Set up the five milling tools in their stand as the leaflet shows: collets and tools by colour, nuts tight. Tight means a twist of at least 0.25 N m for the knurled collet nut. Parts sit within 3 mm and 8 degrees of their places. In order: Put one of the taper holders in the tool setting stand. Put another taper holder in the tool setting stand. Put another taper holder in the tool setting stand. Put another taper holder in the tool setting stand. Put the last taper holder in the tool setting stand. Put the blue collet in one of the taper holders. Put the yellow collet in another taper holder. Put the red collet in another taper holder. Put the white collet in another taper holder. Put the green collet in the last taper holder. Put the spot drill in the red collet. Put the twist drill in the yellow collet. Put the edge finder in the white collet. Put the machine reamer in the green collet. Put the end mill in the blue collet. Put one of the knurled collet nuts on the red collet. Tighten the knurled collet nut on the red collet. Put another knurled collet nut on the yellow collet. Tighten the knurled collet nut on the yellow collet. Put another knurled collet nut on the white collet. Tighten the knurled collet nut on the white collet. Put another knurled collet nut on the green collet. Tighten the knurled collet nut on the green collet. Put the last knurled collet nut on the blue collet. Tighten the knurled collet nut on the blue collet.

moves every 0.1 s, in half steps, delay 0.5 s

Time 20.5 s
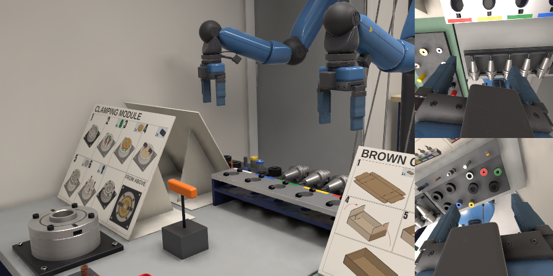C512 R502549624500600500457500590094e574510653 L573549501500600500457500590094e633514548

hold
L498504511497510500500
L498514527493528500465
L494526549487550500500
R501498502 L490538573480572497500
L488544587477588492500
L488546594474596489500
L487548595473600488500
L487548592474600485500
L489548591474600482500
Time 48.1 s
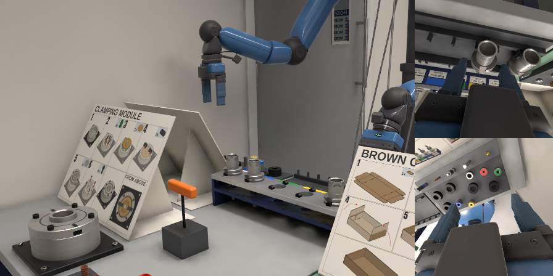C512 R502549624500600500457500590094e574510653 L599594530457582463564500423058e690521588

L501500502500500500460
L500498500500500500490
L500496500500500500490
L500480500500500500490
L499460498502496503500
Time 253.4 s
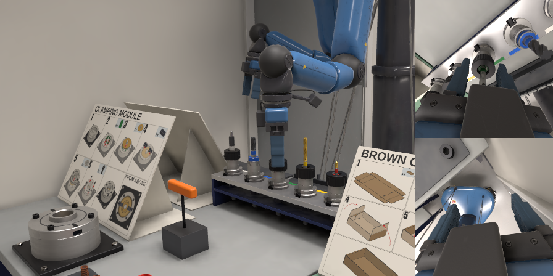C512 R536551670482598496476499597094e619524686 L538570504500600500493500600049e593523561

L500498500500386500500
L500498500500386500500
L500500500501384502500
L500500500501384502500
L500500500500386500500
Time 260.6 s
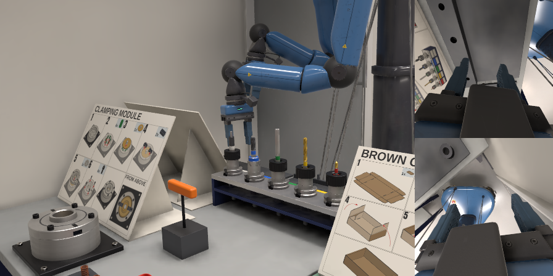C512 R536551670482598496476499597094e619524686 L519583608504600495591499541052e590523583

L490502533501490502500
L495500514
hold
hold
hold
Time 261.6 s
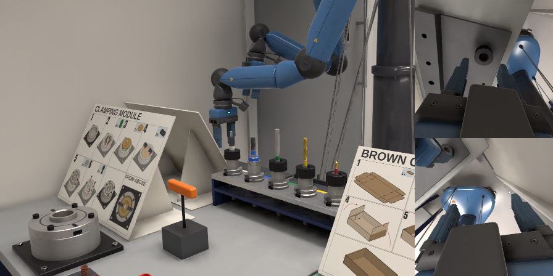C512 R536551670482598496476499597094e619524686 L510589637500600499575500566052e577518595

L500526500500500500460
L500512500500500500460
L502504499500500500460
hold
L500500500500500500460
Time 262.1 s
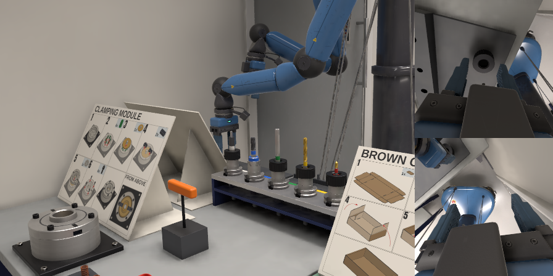C512 R536551670482598496476499597094e619524686 L510599637500600500574500567052e575517596

L500500500500500500490
L500496500500500500490
L499482498500500500490
L500466493500494500500
L502460469500468500500
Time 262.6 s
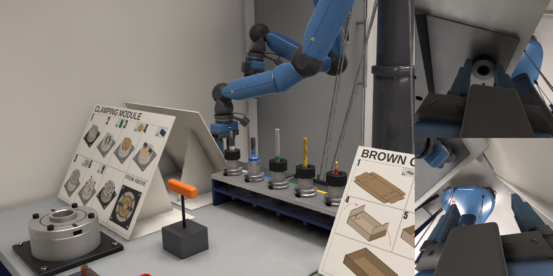C512 R536551670482598496476499597094e619524686 L510601637500600500574500567041e574516597

L502458443500440500500
L506456418500418497500
L511454404499404498500
L514454399497398500500
L517454400498396501500
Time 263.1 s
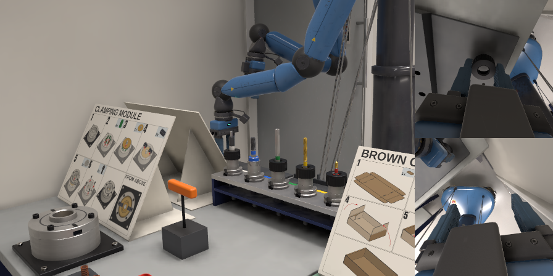C512 R536551671482598496476499597094e619524686 L510597635500600500570500571041e577518594

L517456402500396503500
L514458402498396504500
L511460402498396507500
L510462400499396508500
L510460397500396507500
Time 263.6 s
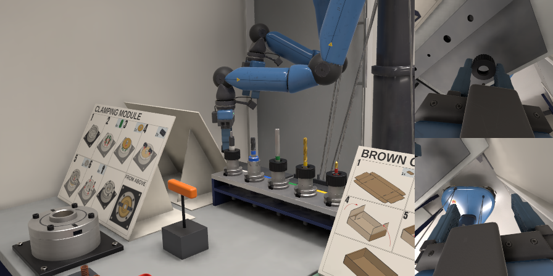C512 R536551670482598496476499597094e619524686 L513583608500600500482500598041e589523582

L510458397502396506500
L514456399501396504500
L517454400502396503500
L518454401504396505500
L517454402502396506500
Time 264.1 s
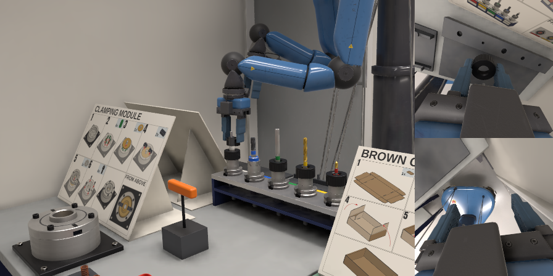C512 R536551670482598496476499597094e619524686 L516572583495600498412496547041e599525576

L513456400503396508500
L510458400502396509500
L508466401503396508500
L505476404506398508500
L506490415508408504500
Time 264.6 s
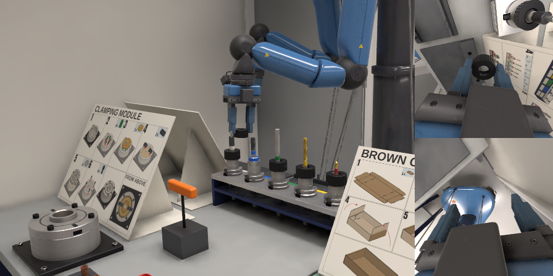C512 R536551670482598496476499597094e619524686 L521560556493600496413492451041e599525574

L506502431508420501500
L504508452507440500500
L504510472506462498500
L503506488502482499500
L500500497500494500500
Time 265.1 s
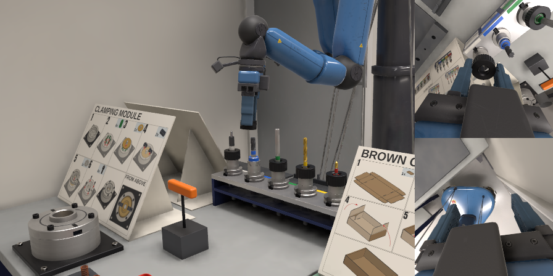C512 R536551670482598496476499597094e619524686 L524551529491599493494493400041e593524567

hold
hold
L501516502504502495500
L501532502507500490500
L500546500507500492500
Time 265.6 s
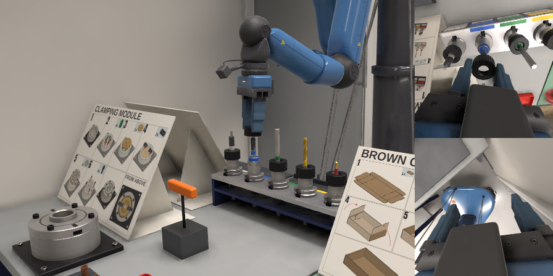C512 R536551670482598496476499597094e619524686 L525553519494600496535498406041e590523564

L499552498
L501550502
L501540502500500500500
L501528502
L500520500500508500500
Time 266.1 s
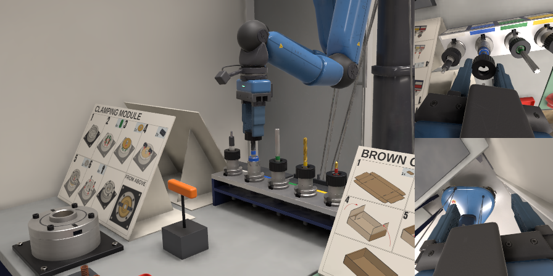C512 R536551670482598496476499597094e619524686 L525558520499600499535500406041e589523563

L500510500500550500500
L501504502500592500500
L501504502500612500500
L500504500500616500500
L500504500500616500500
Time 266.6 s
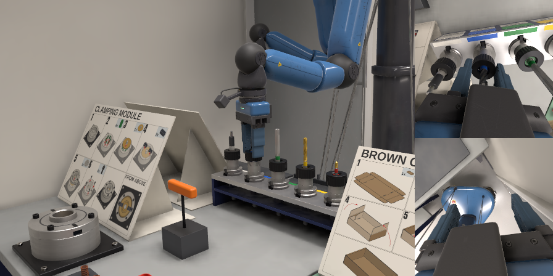C512 R536551670482598496476499597094e619524686 L525570520500600500534500406041e590523564

L500504500500616500500
L500504500500616500500
L500504500500616500500
L500504500500618500500
L500502500500616500500
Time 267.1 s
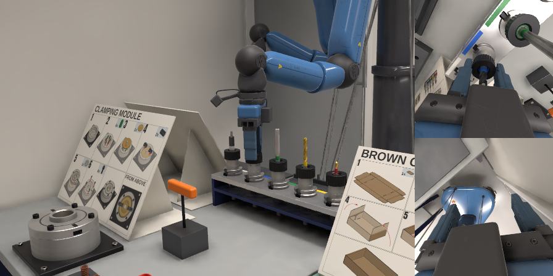C512 R536551671482598496476499597094e619524686 L525570520500600500446500416041e590523564

L500502500500616500500
L500502500500618500500
L500502500500616500500
L500502500500616500500
L500502500500616500500
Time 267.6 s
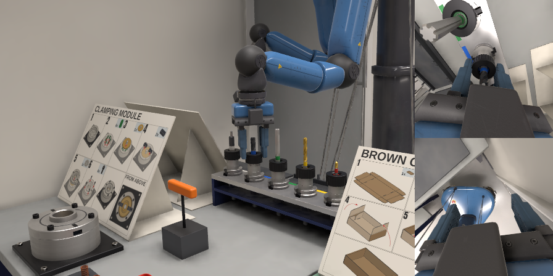C512 R536551671482598496476499597094e619524686 L525570520500600500401500511041e590523564

L500502500500616500500
L500502500500616500500
L500502500500618500500
L498502501500618500500
L498502501500616500500
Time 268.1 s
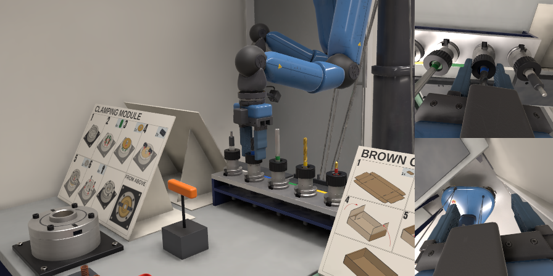C512 R536551671482598496476499597094e619524686 L525570520500600500465500594041e590523564

L500502500500616500500
L500500500500616500500
L500500500500616500500
L498500501500616500500
L500500503500616500500
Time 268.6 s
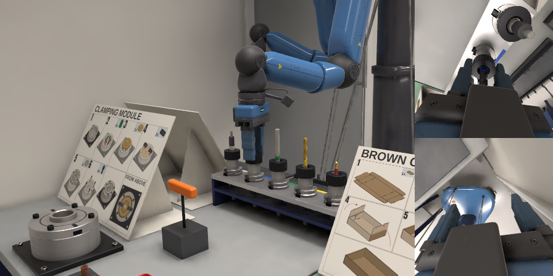C512 R536551670482598496476499597094e619524686 L525570519500600500569500573041e590523564

L501500502500606500510
L500500500500566500508
L500500500500522500500
hold
hold
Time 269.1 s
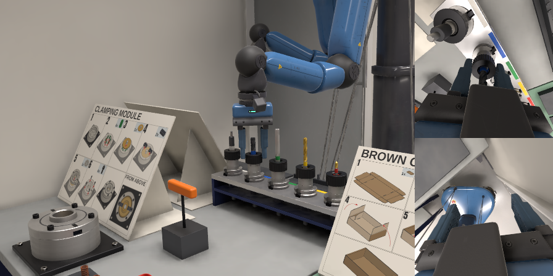C512 R536551670482598496476499597094e619524686 L525570519500600500595500470041e590523564

L500500500
L500500500500492500500
L500500500500452500500
L500500500500408500500
L500498500500388500500
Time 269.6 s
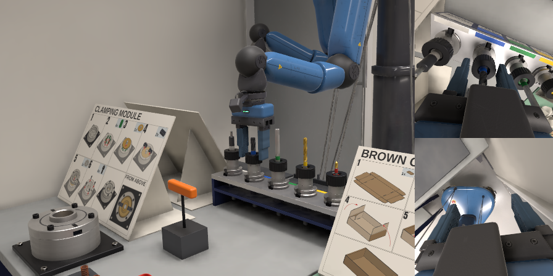C512 R536551671482598496476499597094e619524686 L525570520500600500576500435049e590523564

L500498500500384500500
L500498500500386500500
L500500500500386500500
L500500500500386500500
L501500502500384500500
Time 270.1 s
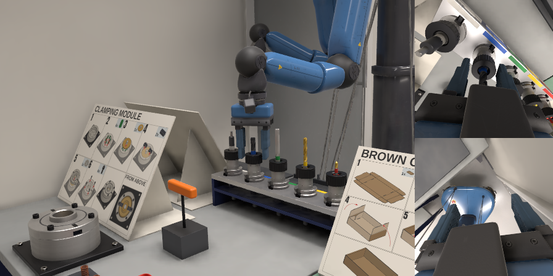C512 R536551670482598496476499597094e619524686 L525570520500600500599500489049e590523564

L501498502500384500500
L500498500500384500500
L500500500500386500500
L500500500500386500500
L500500500501384502500
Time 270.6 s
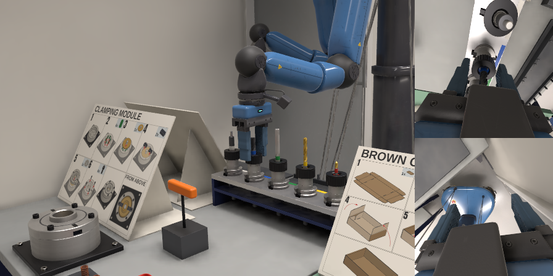C512 R536551670482598496476499597094e619524686 L525570520500600500555500584049e590523564

L500498500501386502500
L502498499500386500500
L500500500500386500500
L500500500500384500500
L500500500500384500500
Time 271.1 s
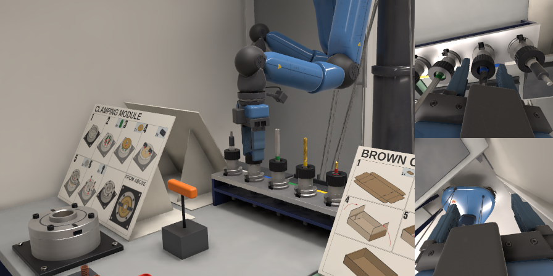C512 R536551670482598496476499597094e619524686 L525570520500600500440500580049e590523564

L500500500500386500500
L500498500500386500500
L500498500500384500500
L501500502500392500460
L501500502500434500460
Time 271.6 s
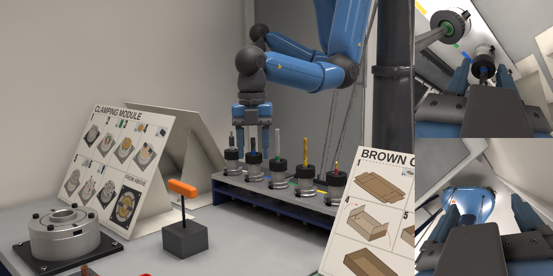C512 R536551670482598496476499597094e619524686 L525570520500600500400500493049e590523564

L500498500500480500460
L500498500500498500460
hold
hold
hold
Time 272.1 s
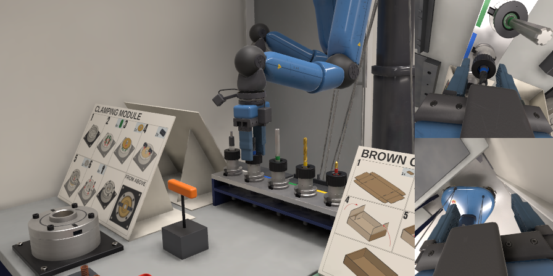C512 R536551670482598496476499597094e619524686 L525570520500600500448500415041e590523564

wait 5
L500498500500550500500
L500498500500598500500
L500498500501612502500
L500498500501616502500
L500498500500616500500
L500498500500614500500
L500498500500614500500
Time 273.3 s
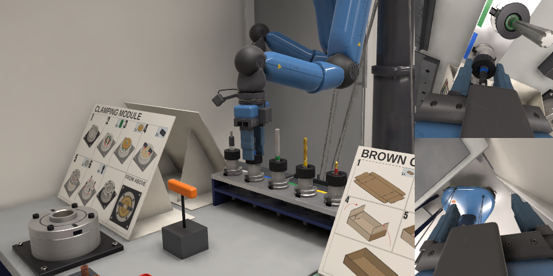C512 R536551670482598496476499597094e619524686 L525570520501600500428500431040e590523564

L498498501500616500500
L498498501500616500500
L498498501501614502500
L498498501501614502500
L498498501500616500500
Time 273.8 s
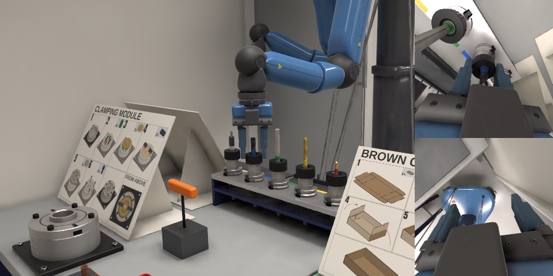C512 R536551670482598496476499597094e619524686 L525570520500600500406500533040e590523564

L498498501501616502500
L498498501501616502500
L498498501500616500500
L498498501500614500500
L500498503501614502500
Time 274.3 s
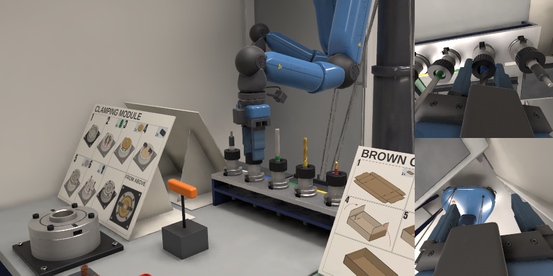C512 R536551670482598496476499597094e619524686 L525570519501600500499500600040e590523564

L500498503501616502500
L500498503500616500500
L500498503500614500500
L500498503500614500500
L500498503500608500510
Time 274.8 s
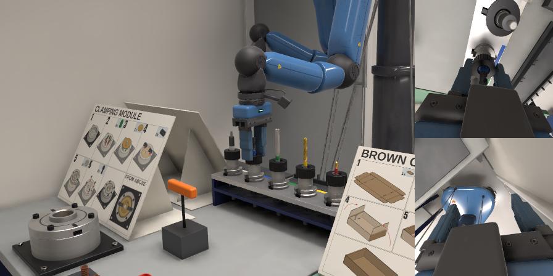C512 R536551670482598496476499597094e619524686 L525570519500600500583500555040e590523564

L500498503502568499509
hold
L501498502501502502500
hold
hold
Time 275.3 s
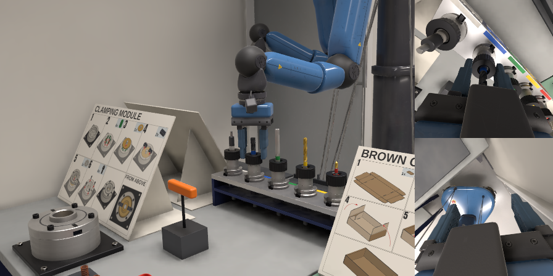C512 R536551670482598496476499597094e619524686 L525570519500600499587500451040e590523564

L500500500500492500500
L500500500500450500500
L500500500500408500500
L500498500500390500500
L500498500500386500500
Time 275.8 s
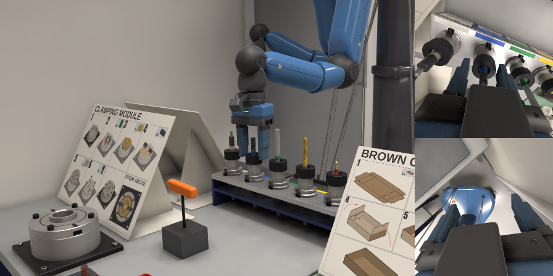C512 R536551671482598496476499597094e619524686 L525570520500600500576500435049e590523564

L500500500500384500500
L500500500500384500500
L500498500500384500500
L500498500500386500500
L500500500500386500500
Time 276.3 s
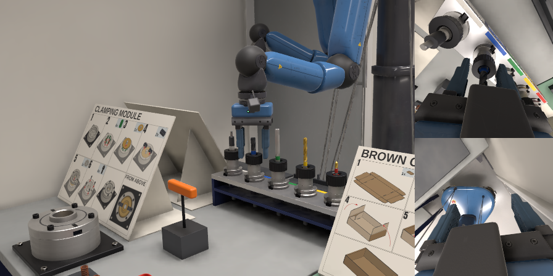C512 R536551670482598496476499597094e619524686 L525570520500600500600500499049e590523564

L500500500500386500500
L500498500500384500500
L500498500501384502500
L500500500501386502500
L503500500500386500500
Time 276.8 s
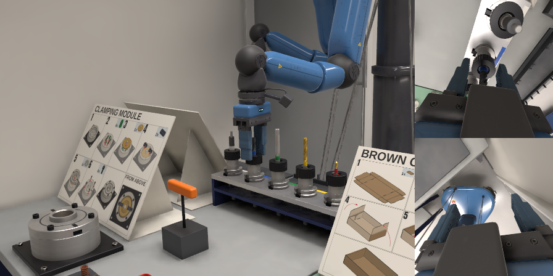C512 R536551670482598496476499597094e619524686 L525570520500600499535501594049e590523564

L501500502500386500500
L500500500500384500500
L500500500500384500500
L500498500500386500500
L500498500501386502500
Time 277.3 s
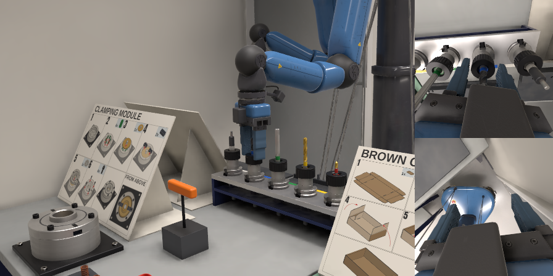C512 R536551670482598496476499597094e619524686 L525570520500600500440500580049e590523564

L500498500501384502500
L500500500500384500500
L500500500500394500460
L500500500500434500460
L500500500500478500460
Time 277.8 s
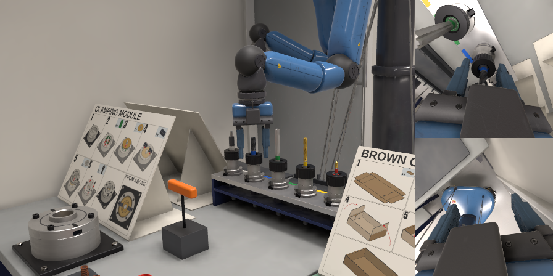C512 R536551670482598496476499597094e619524686 L525570520500600500402500482049e590523564

hold
L500498500500500500460
L500498500500500500490
L500498500500508500490
L500498500500550500490
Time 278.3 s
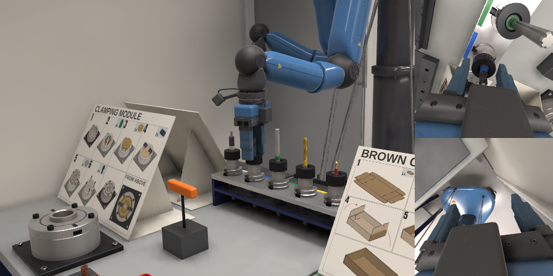C512 R536551670482598496476499597094e619524686 L525570520500600500448500414045e590523564

L500498500500594500500
L500498500500612500500
L500498500500614500500
L500498500500614500500
L500498500500616500500
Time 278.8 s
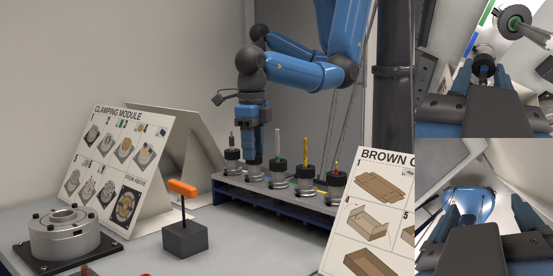C512 R536551670482598496476499597094e619524686 L525570520500600500442500418041e590523564

L500498500500616500500
L498498501500614500500
L498498501500616500500
L498498501500616500500
L498498501500614500500
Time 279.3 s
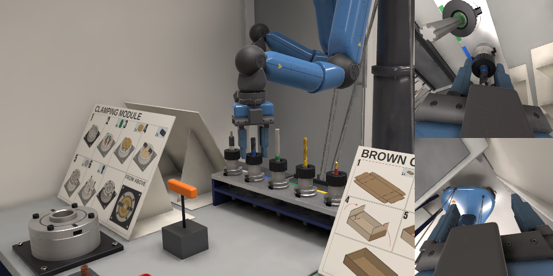C512 R536551670482598496476499597094e619524686 L525570520500600500401500512041e590523564

L498498501500614500500
L498500501501616502500
L498500501501616502500
L497500502500616500500
L497500502500616500500
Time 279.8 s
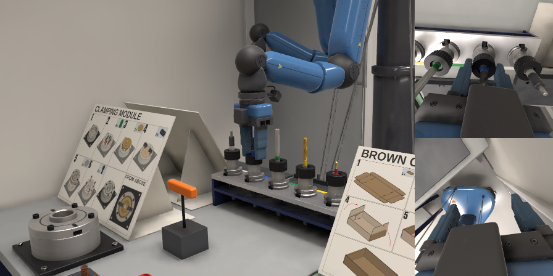C512 R536551670482598496476499597094e619524686 L525570519500600500466500594041e590523564

L498500504501616502500
L500500503501614502500
L500500503500614500500
L500500503500616500500
L500500503500616500500
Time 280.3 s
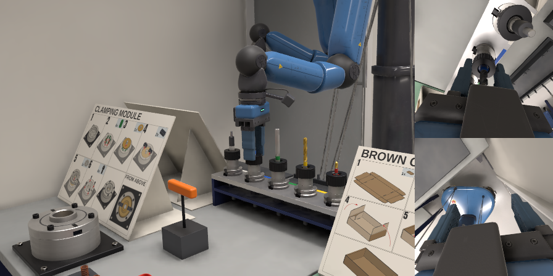C512 R536551670482598496476499597094e619524686 L525570519500600500569500572041e590523564

L500500503500606500500
L500500503500566500500
hold
L500500503501504502500
hold
